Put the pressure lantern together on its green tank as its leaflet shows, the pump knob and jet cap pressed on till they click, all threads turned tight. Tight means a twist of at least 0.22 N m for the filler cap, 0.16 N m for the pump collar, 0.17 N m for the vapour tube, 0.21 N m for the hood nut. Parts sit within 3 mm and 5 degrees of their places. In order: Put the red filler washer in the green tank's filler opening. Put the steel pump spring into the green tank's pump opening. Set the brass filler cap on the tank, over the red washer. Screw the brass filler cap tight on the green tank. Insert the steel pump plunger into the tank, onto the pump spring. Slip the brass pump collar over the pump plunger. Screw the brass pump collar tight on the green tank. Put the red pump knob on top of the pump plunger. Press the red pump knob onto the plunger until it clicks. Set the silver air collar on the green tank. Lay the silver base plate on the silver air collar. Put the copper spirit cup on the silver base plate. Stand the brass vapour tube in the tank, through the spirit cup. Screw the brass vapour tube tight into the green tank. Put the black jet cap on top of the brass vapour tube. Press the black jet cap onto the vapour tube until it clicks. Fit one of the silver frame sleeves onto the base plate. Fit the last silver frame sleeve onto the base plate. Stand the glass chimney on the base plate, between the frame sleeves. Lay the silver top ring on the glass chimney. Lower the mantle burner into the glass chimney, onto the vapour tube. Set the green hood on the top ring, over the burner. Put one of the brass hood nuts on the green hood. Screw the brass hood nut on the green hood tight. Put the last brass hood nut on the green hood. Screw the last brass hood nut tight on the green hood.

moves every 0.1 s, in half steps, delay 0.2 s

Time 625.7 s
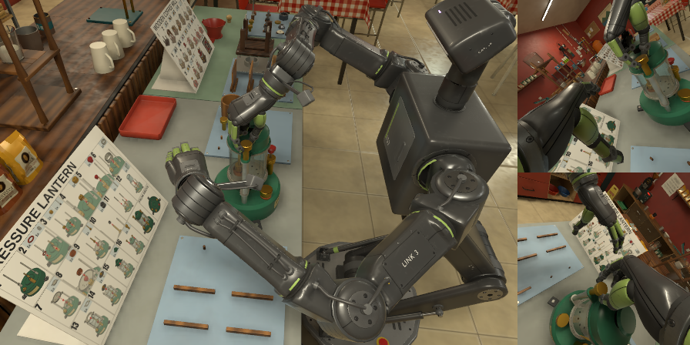C545 R496634408498600501406499465007t505531624i525560625m506545569r490542562l478541556e537596491 L471640381489592536529538412096t515524616i521382617m504382618r488381614l472386595e541633311

Rt510513496
Rt504500500i498501500
Rt502497500i499503500
Rt501496500i499505500
Rt498497499i502503499
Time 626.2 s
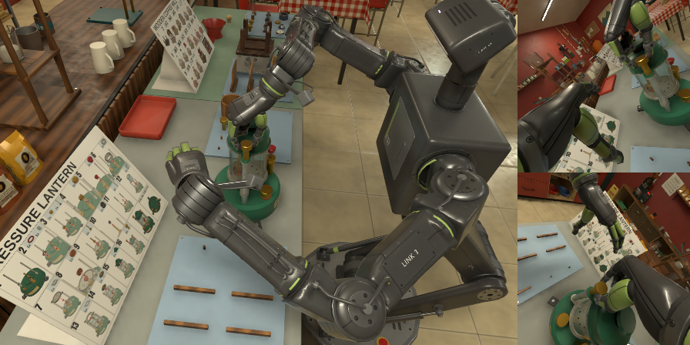C545 R496634408498600501406499465013t515527625i515564625m506545569r490542562l478541556e537596491 L471640381489593536529538412096t515524616i521382617m504382618r488381614l472386595e542633311

Rt491500500i509501500
Rt485504500i514496500
Rt484508500i514492500
Rt491509500i507492500
Rt501510499i499490498
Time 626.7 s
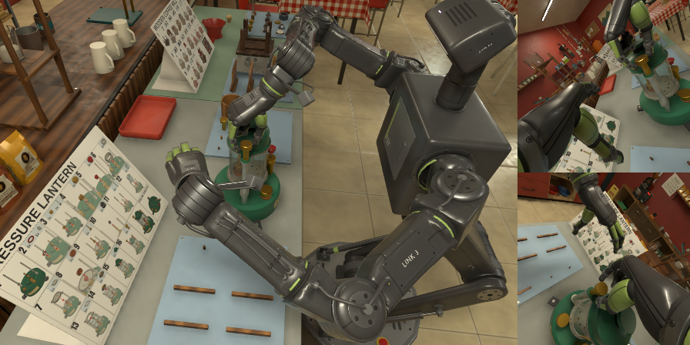C545 R496634408498600501406499465017t507524625i524567625m506545569r490542562l478541556e537596491 L471640381489592536529538412096t515524616i521382617m504382618r488381614l472386595e542633311

Rt509512499i494488497
Rt510512498i493488496
Rt510506500i494492498
Rt511506499i494492497
Rt511505499
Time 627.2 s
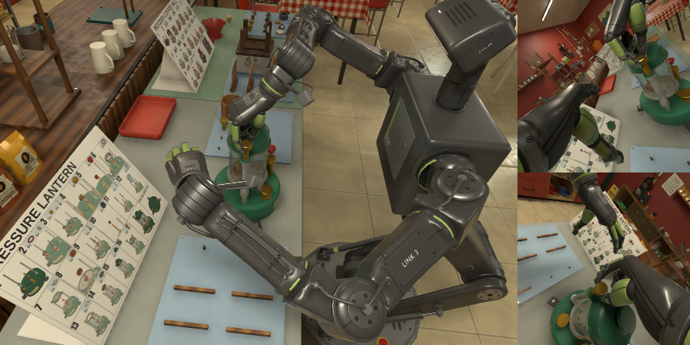C545 R496634408498600501406499465001t501535624i529557625m506545569r490542562l478541556e537596491 L471640381489592536529538412096t515524616i521382617m504382618r488381614l472386595e542633311

R502500502t511507498i494492496
Rt511508497i493491496
Rt512509497i493491496
Rt512511496i494490496
Rt511512496
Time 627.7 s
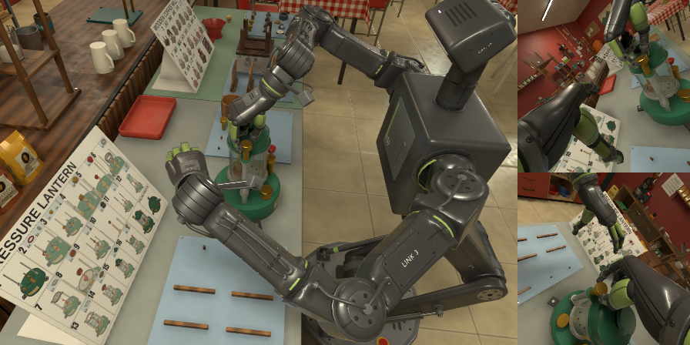C545 R496634408498600501406499465007t506531624i524561625m506545569r490542562l478541556e537596491 L471640381489592536529538412096t515524616i521382617m504382618r488381614l472386595e541633311

hold
Rt504498500i499502500
Rt503496500i499505500
Rt501496500
Rt493498500i505502500
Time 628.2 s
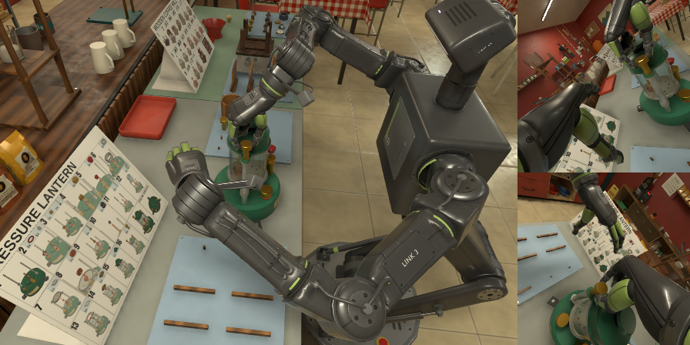C545 R496634408498600501406499465013t515526624i516564625m506545569r490542562l478541556e537596491 L471640381489593536529538412096t515524616i521382617m504382618r488381614l472386595e541633311

Rt486502500i512498500
Rt483507500i515494500
Rt489509500i511492500
Rt498510500i503491499
Rt506512499i496489497
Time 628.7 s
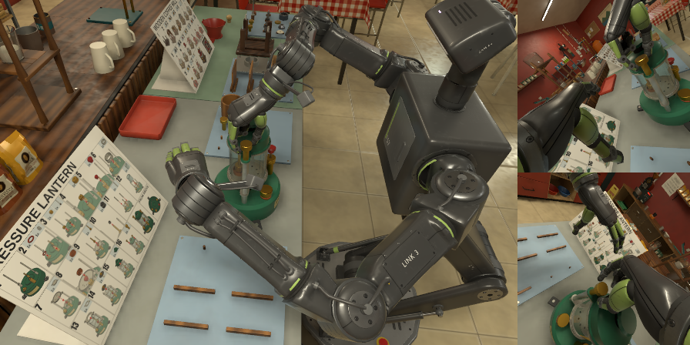C545 R496634408498600501406499465017t506524624i524567625m506545569r490542562l478541556e537596491 L471640381489592536529538412096t515524616i521382617m504382618r488381614l472386595e542633311

Rt510512498i493488496
Rt510506499i494492497
hold
Rt511505499i494493497
Rt512507499i494493497
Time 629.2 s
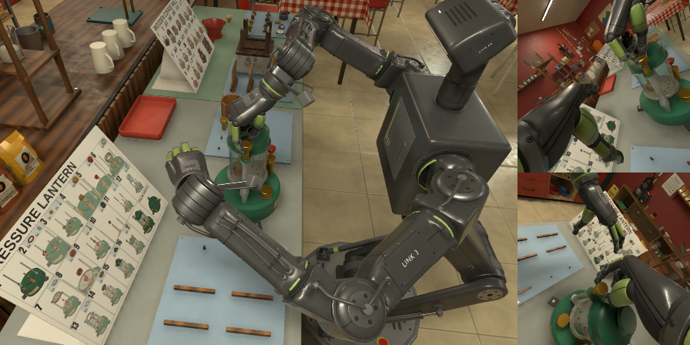C545 R496634408498600501406499465001t501535624i529557625m506545569r490542562l478541556e537596491 L471640381489592536529538412096t515524616i521382617m504382618r488381614l472386595e542633311

Rt512508498i493492496
Rt513509497i493491496
Rt514510497i494490496
Ri495489496
Rt512513497
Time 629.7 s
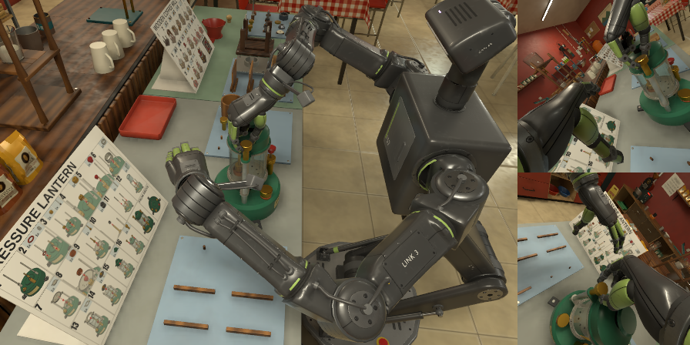C545 R496634408498600501406499465009t506530624i522562625m506545569r490542562l478541556e537596491 L471640381489592536529538412096t515524616i521382617m504382618r488381614l472386595e542633311

Rt508512497i499490497
Rt506504498i500497499
Rt506496500i499504500
Rt506495500i499506500
hold
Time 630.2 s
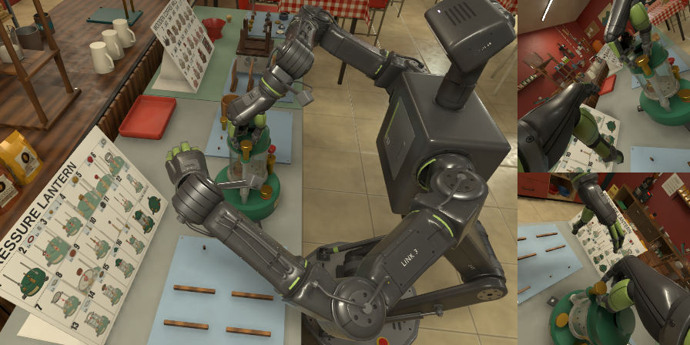C545 R496634408498600501406499465012t511527624i515563625m506545569r490542562l478541556e537596491 L471640381489593536529538412096t515524616i521382617m504382618r488381614l472386595e542633311

Rt500498500
Ri501501500
Rt499500500i501500500
Ri499500500m500500501
Rt499501500i499501500m500500502r500500502l500500501
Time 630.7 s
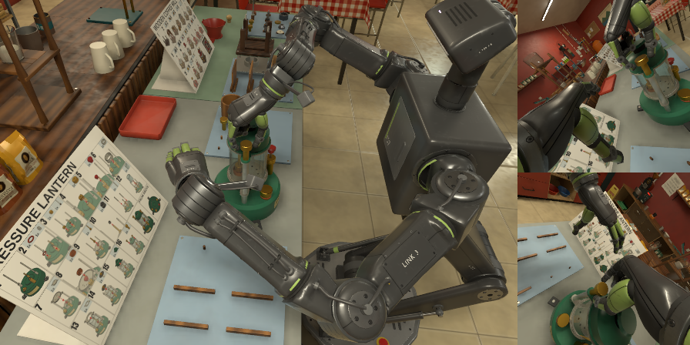C545 R496634408498600501406499465020t516522624i515569625m506545569r490542562l478541556e537596491 L471640381489592536529538412096t515524616i521382617m504382618r488381614l472386595e542633311

Rm500500502l500500502
R502496502t499498500i500504500m500500502
R502482504t500497500r500500502
R504466504500500498500i500502500m500500501r500499501l500499501
R504466502m500499501r500499501
R504476500498500498500r500499501
R502488502m500499501l501499501
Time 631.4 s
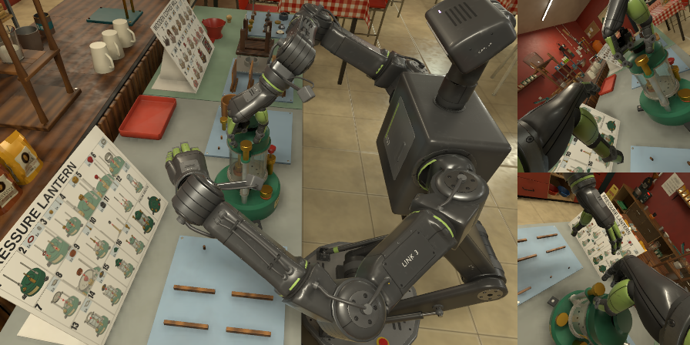C545 R496631408499600501406499465024t515521624i515573625m506545572r490542564l478541558e538595491 L471640381489592536529538412096t515524616i521382617m504382618r488381614l472386595e541633311

Rm500499501r500499501
hold
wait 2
Rt500497501i501505501m500500504
Rt500487502i502512502m499505523
Rt500476501i505524501m498528544
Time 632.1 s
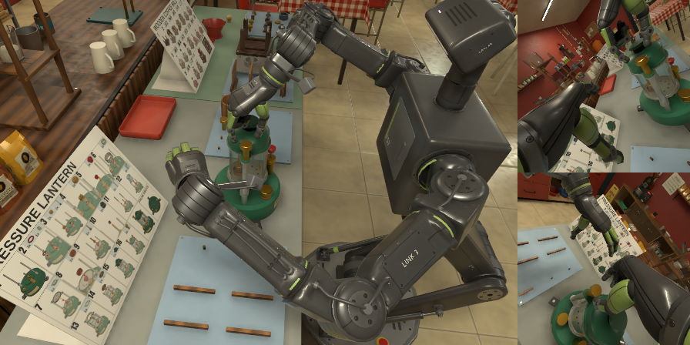C545 R496628408500600500406500465023t515520624i515573625m506543574r490540566l479539559e538594490 L471640381489592536529538412096t515524616i521382617m504382618r488381614l472386595e541633311

Rt500473498i506525498m499552543
Rt500481497i506517497m500554525
Ri504508498m502536506
Rm502516500
Ri501501500
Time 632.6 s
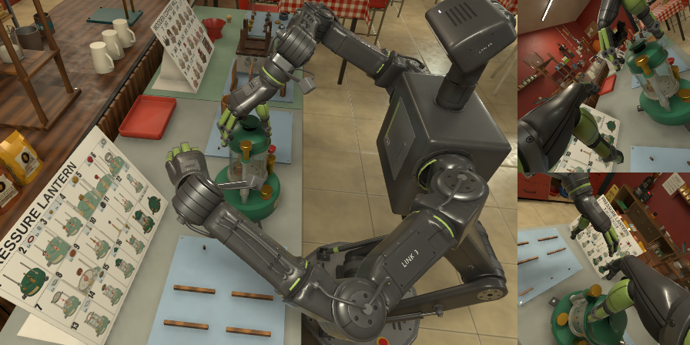C545 R496628408500600500406500465091t515491624i521603625m505591626r490540566l479539559e538594490 L471640381489592536529538412096t515524616i521382617m504382618r488381614l472386595e541633311

R502500502t500505501i500493501m500494500
R502510502t500517502i500488501m500488500
R502522502t500516501i500489500m500489500
R502524504t500512500i500494499m500489500
R502520504t500510499i500492499m500488499
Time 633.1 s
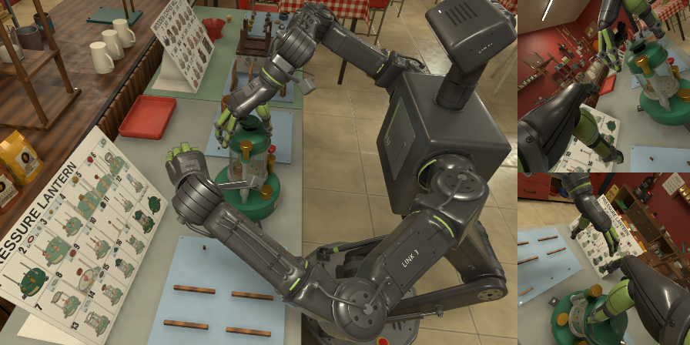C545 R496629408500600500406500465089t515495624i523598627m506599626r490540566l479539559e538595490 L471640381489592536529538412096t515524616i521382617m504382618r488381614l472386595e541633311

R502510502t500513500i500489500m500488500
Rt500512500i500489500m500488500
R504500500t500504500i500488500m500490500
Rt500502500i500495500m500495500
R502498502t500502500i500495500m500497500
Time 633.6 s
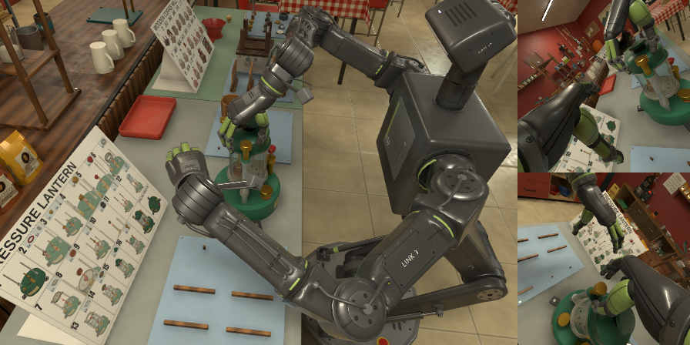C545 R496634408500600500406500465050t515516624i523582626m506581625r490540566l479539559e537597491 L471640381489592536529538412096t515524616i521382617m504382618r488381614l472386595e541633311

Rt500499500i500499500m500499500
Rt500504499i500496499m500497499r500500499
Rt500500499i500499500m500499500r499500500
Rt500506499i500497499m500497499r500500499
R504498504500502500500t500509500i500491500m500491500r500500501
R504498506t500510501i500489500m500489500
Rt500509501i500490501m500490501
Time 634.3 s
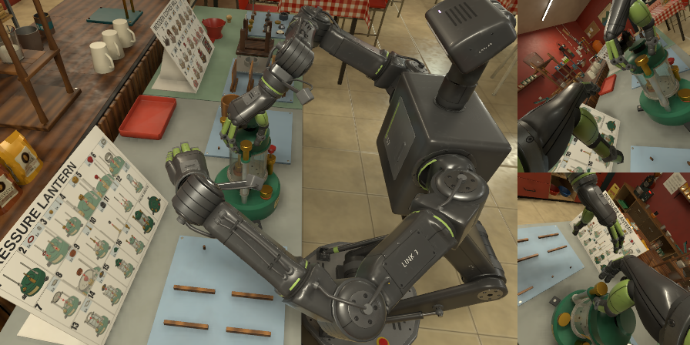C545 R496634408500600500406500465039t515519624i523573625m506573625r490540566l479539559e537597491 L471640381489592536529538412096t515524616i521382617m504382618r488381614l472386595e542633311

Rt500501500i500501500m500499500
Rt501511496i499494497m500495497r500500498l500500499
Rt502525491i498487495m499489494r500500497l500500497
Rt502525491r500500497l501500497
Rt502523492i498486496m500488496r500500497
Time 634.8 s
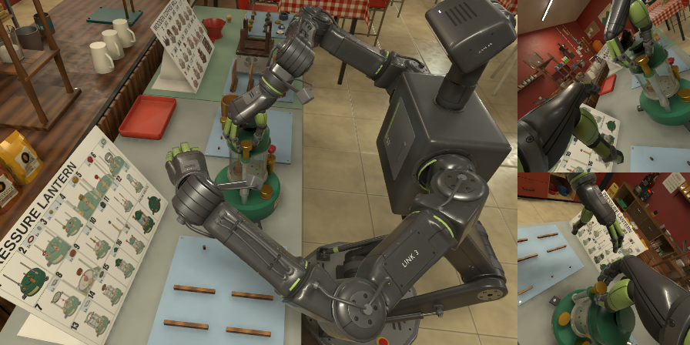C545 R496634408500600500406500466022t515528624i524565625m506564625r490540566l479539559e537597491 L471640381489592536529538412096t515524616i521382617m504382618r488381614l472386595e542633311

Rr500500497l501501498
Rr500500497l500500498
Rr500500497l500500498
Rr500500497l500500498
hold
